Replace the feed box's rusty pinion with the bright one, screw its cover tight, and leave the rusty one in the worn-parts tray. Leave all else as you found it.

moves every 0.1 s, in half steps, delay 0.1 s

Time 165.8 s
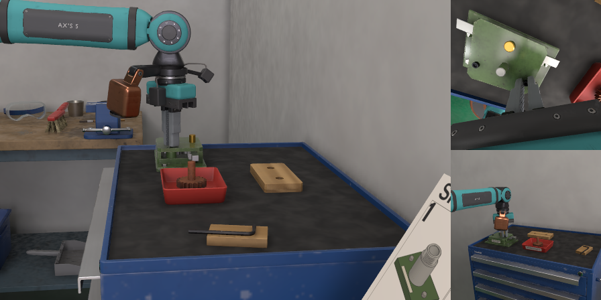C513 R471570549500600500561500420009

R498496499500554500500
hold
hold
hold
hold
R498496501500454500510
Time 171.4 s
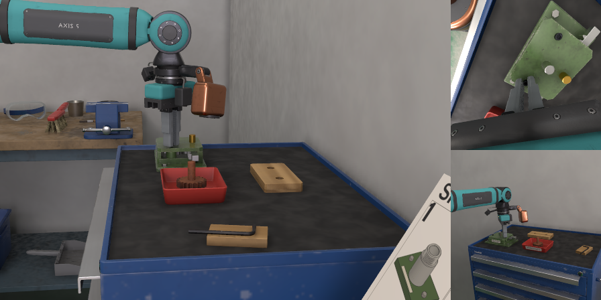C513 R471570549500600500567500574009

R499498502500644500500
R499498502500644500500
R499498502500644500500
R499498502500644500500
R499498502500644500500
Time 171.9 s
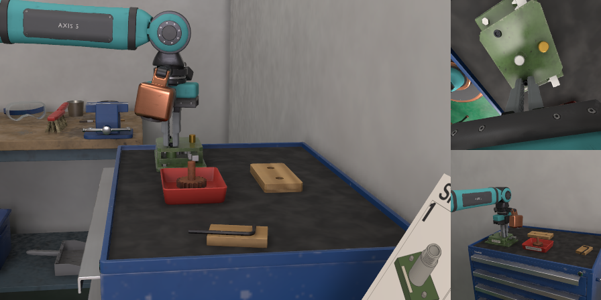C513 R471571549500600500598500480009

R499498502500642500500
R499498502500636500500
R499498502500598500500
hold
hold
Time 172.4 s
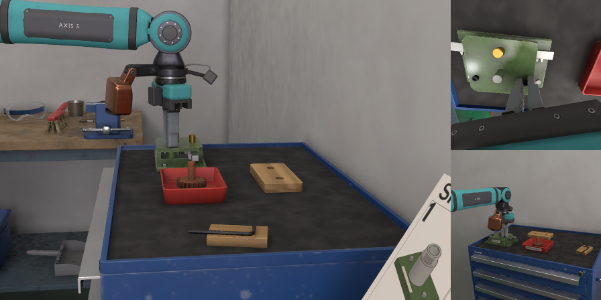C513 R471571549500600499539499408009

hold
hold
R499498502501500498500
hold
hold
R498498501500500500500
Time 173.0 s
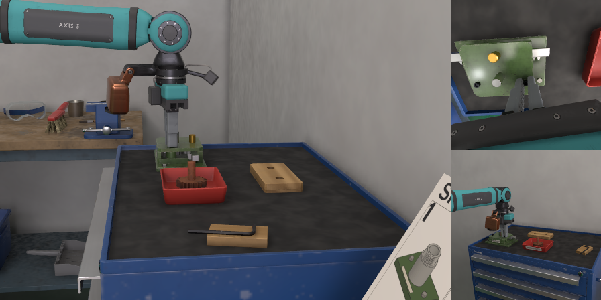C513 R471571549500600499531499405009

hold
hold
hold
R498498501500500500500
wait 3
R498498501501458498510
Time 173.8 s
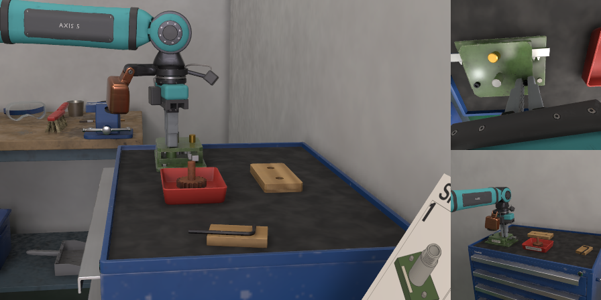C513 R471571549500600499531499405009

R499498502502418499507
R500498500501382498500
R498496499500368500500
R498498499498360499500
R498496501500358500500
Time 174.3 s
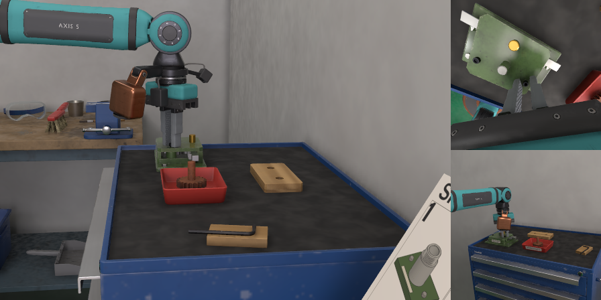C513 R471571549500600500582500443016

R498498501500356500500
R498498501500356500500
R498498499498356499500
R498498499499358498500
R498498499501358498500
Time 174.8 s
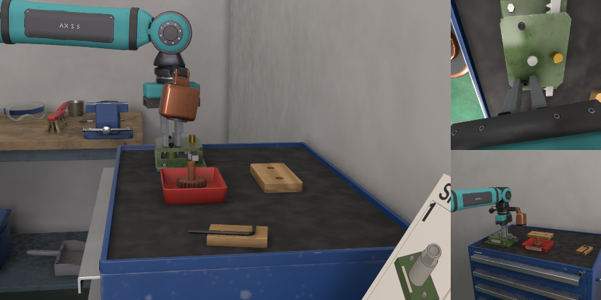C513 R471571549500600500591500541016

R496498501501356498500
R498496501500356500500
R498496501500356500500
R498496499500356500500
R498498499500356500500
